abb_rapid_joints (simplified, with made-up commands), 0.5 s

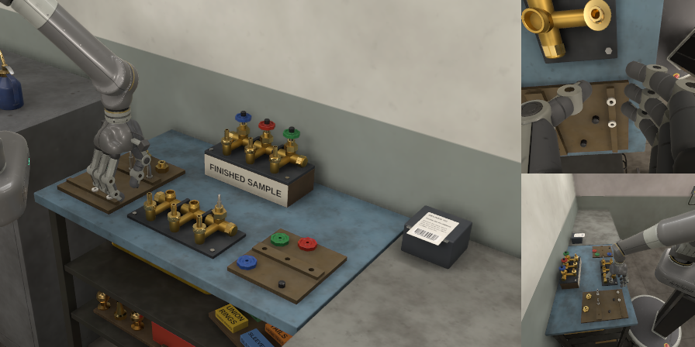R joints -94 50 -65 133 55 56 111, 362 228 78, -1 -1 -100, -85 -53 1, 42, tips 0 -33 176, 30 30 178, 0 32 179, -30 30 178. Torso joints 810. Base. Camera 324 -1283 917, 22 85 -48, 97 -24 2
MoveAbsJ [-93.9,50.0,-64.9,133.3,55.0,55.7,111.5], v10, fine, tool0;
g_MoveTo 42.0;
Set_thumb [0.0,-33.4,175.8];
Set_index [30.3,30.1,177.9];
Set_middle [0.0,31.9,178.6];
Set_ring [-30.3,30.5,177.9];
Set_torso [809.6];
Set_base [0.0,0.0,0.0];

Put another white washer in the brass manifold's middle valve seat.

MoveAbsJ [-99.6,50.7,-61.6,133.2,57.7,53.4,111.9], v150, fine, tool0;
g_MoveTo 41.5;
Set_thumb [0.0,-32.7,175.8];
Set_index [30.3,30.5,178.0];
Set_middle [0.0,31.5,178.5];
Set_ring [-30.3,30.7,177.9];
Set_base [-0.1,0.0,0.0];
